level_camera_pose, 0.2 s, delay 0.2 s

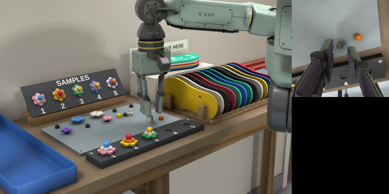R 7 311 929, 0 100 0, 92 0 40, 24. Base. Camera 357, -1 29 96, 100 3 0
R502578482500600500592500540024 B500500500

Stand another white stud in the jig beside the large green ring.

R502579482500600500592500540024
